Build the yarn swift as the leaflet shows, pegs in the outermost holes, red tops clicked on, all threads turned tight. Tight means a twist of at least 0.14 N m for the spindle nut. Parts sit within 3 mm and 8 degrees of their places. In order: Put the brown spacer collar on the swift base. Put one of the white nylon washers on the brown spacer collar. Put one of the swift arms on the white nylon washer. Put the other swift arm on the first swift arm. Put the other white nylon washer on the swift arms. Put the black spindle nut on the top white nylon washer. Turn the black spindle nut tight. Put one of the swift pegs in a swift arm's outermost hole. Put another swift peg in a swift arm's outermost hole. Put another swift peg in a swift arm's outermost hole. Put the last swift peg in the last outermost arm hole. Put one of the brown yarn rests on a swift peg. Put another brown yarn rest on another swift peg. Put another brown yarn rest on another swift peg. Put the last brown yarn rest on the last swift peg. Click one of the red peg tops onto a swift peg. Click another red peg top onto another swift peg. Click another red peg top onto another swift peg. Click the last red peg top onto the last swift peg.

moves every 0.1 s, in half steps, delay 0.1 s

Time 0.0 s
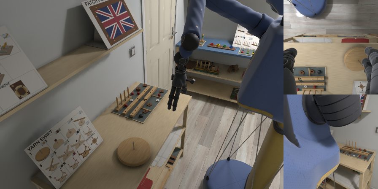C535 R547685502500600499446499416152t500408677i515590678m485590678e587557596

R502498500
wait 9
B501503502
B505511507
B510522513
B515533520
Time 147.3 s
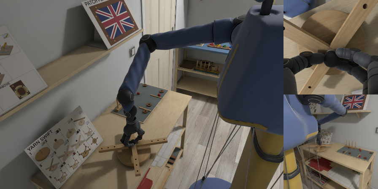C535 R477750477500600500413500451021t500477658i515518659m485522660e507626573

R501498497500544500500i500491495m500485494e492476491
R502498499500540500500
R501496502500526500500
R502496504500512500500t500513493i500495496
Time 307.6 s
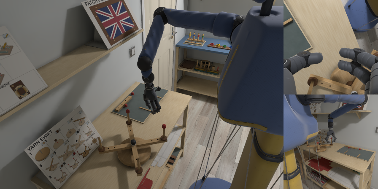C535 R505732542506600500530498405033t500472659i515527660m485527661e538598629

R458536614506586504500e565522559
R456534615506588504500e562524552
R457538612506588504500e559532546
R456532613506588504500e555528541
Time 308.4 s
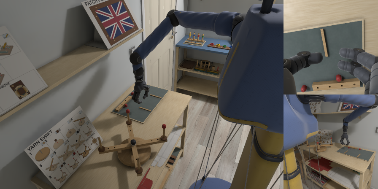C535 R487746588504600499423503436033t500472659i515527660m485527661e560608646

R456530615504578505500e525532511
R456528613503574503500e518528507
R456524615503568503500e512528501
R455522616504564505500e505530498
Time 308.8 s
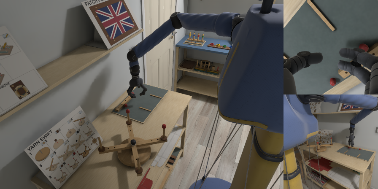C535 R477754616503600499400503493033t500472659i515527660m485527661e564614648

R456518613502558505500e499526494
R462514597502544504500
R469506579502532504500
R476500556503520503500
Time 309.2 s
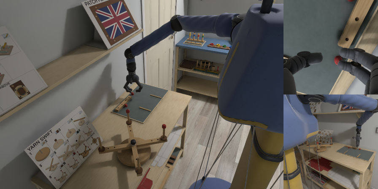C535 R470757636501600499403501525033t500472659i515527660m485527661e563618647

R485498535503512503500
R493496514
R499496503501502502500
hold
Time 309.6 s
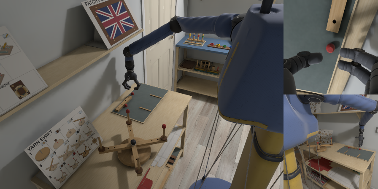C535 R467758643500600500406500533033t500472659i515527660m485527661e563619646

hold
hold
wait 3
R503494497
hold
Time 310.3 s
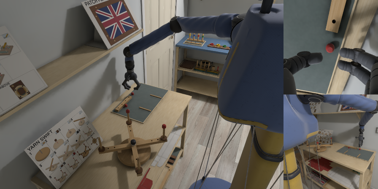C535 R467758643500600500406500533033t500472659i515527660m485527661e563619647

hold
hold
R502520495
R505542491
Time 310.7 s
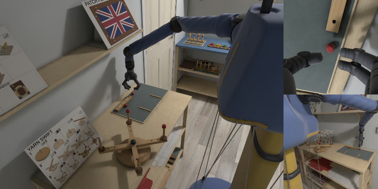C535 R467761642500600500406500533033t500472659i515527660m485527661e563620646

R506550493
R503540497
R501526497e484518483
R503516497
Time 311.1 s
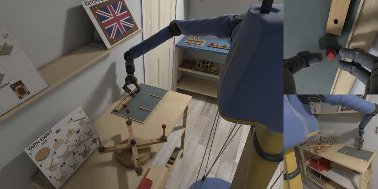C535 R467769642500600500406500533033t500472659i515527660m485527661e561625643

R504506498
R501504497t500507500i500496500m500495500
R501500497i500490500
Ri500494500m500494500
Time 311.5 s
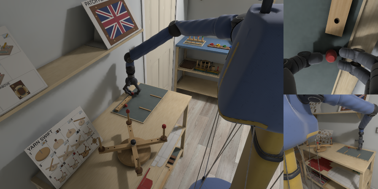C535 R467770642500600500406500533023t500477659i515522660m485523661e560626643

Rt500503500i500495500m500494500
Rt500502500i500496500m500494500
hold
Rt500503500
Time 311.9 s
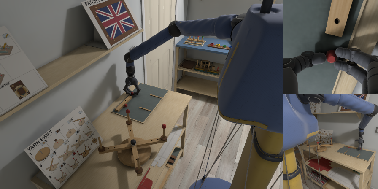C535 R467770642500600500406500533016t500479659i515518660m485517661e561625643

Rt500502498i500498499m500497498
Rt500506496i500495497m500495497
Ri500494497m500494497
Rt500506497i500494497
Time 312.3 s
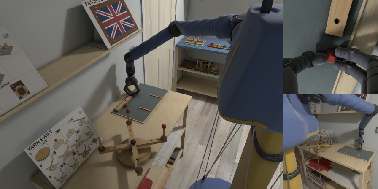C535 R467770642500600500406500533014t500481658i515517660m485516660e561625643

Rt500504498
Ri500495498m500495498
R501494497t500503499i500496498m500496498
R501488497m500497499
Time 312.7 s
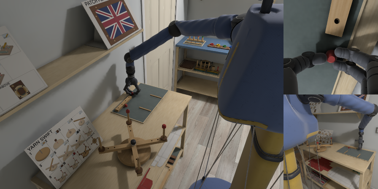C535 R467770642500600500406500533014t500480658i515517660m485516660e561625643

R500480496t500502499
R501472487500498500500
R501464473500496500500
R497458449500494500500i500497499m500498499
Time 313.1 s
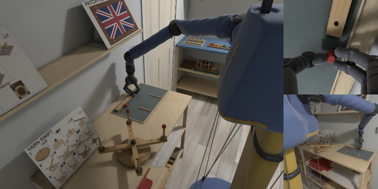C535 R467766639499600500405500532014t500480658i515517660m485516660e562623644

R491454425500490500500t500502500
R486456399502486499500e469482483
R484458383501486497500t500501500e461484476
R481464375499484498500e453492468
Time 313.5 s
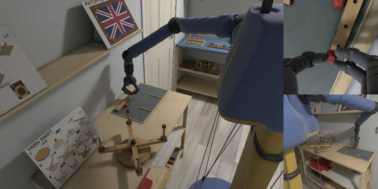C535 R463756618499600501403499523014t500480659i515517660m485516660e558618643

R481472375499484498500e452496464
R478478374499484498500m500499499e446500456
R475480373500484500500i500498498e444504452
R473480374500482500500e442504447
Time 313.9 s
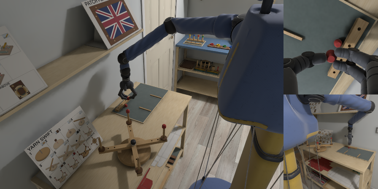C535 R458752592499600501401499511014t500480659i515517660m485516660e548617635

R476482375499482498500e443506444
R472480375499482498500e440504437
R472480375500482500500e439500435
R470476376500480500500e439498431
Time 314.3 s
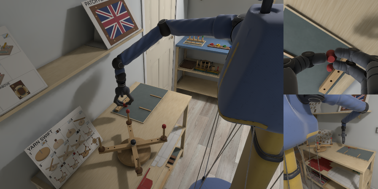C535 R452748566500600500400500497014t500480659i515517660m485516660e535617623

R470474378500480500500e439498426
R466468377500480500500e440494422
R464468378500480500500e439492415
R463464381500482500500e443490414
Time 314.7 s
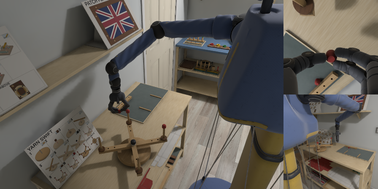C535 R445743541500600500402500483014t500480659i515517660m485516660e522615608

R463462381500484500500e446490412
R465460380500486500500e449490409
R470458382500490500500e454488409
R472454381e455482406
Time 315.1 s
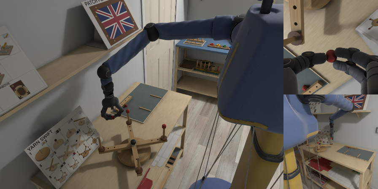C535 R438736520500600500403500475014t500480659i515517660m485516660e512612590

R473452379501498502500e452454396
R476452380501500502500e454430389
R477450381501502502500e461440390
R480450384500506500500i500497499e469468394
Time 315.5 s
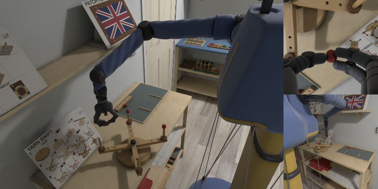C535 R432725492500600501403500475014t500480659i515517660m485516660e502601568

R478450385498508501500e474462391
R480454400498506501500e480462400
R485462417500504500500e487478414
R490474441500504500500
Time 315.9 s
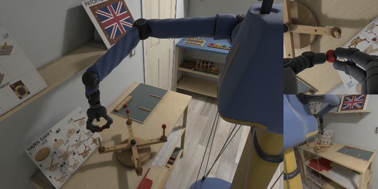C535 R428717473500600500402500479014t500480659i515517660m485516660e498593549

R494482461
R498490481499502503500
hold
hold
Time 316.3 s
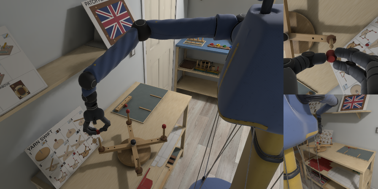C535 R427716469499600500402499480014t500480659i515517660m485516660e497593545

R502496499500500500500
hold
R503500497
R505510491498500501500
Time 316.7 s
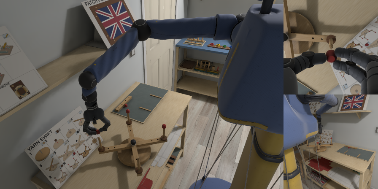C535 R427716469499600500402499480014t500480659i515517660m485516660e497593545

R507520486496500500500
R505522487496500500500
R505518491
R503512497
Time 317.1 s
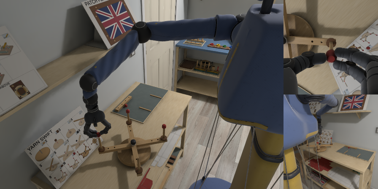C535 R427720467500600497402499480014t500480659i515517660m485516660e497597545

R502508499
hold
hold
hold
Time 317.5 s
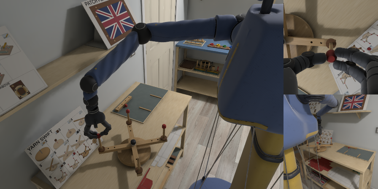C535 R427721467499600497402499480014t500480659i515517660m485516660e498598545

hold
hold
R502498499
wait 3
R503502501
R503506501
R501508502
R500508500
